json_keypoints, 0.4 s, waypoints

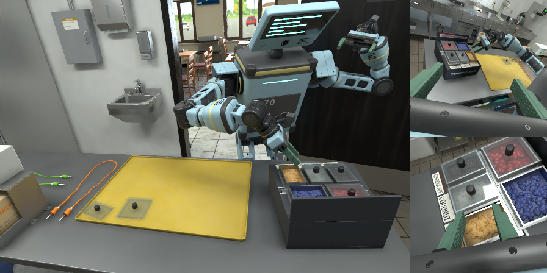R 573 -135 205, 27 61 -74, 92 -39 1, 43. L 235 286 481, 61 -74 -30, -72 -67 19, 110. Base. Camera 1218 -518 653, -89 11 -44, 16 98 -7
{"right": {"points": [541.0, -208.5, 294.0, 543.7, -122.3, 204.7, 602.1, -147.1, 205.0]}, "left": {"points": [161.9, 374.0, 517.1, 188.1, 242.2, 493.2, 281.4, 329.3, 468.5]}, "base": [0.0, 0.0, 0.000]}

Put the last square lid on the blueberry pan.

{"right": {"points": [491.4, -341.1, 264.7, 516.3, -257.7, 176.2, 566.4, -296.6, 176.4]}, "left": {"points": [162.1, 373.9, 517.1, 188.4, 242.2, 493.1, 281.6, 329.4, 468.3]}, "base": [-0.1, 0.1, 0.000]}
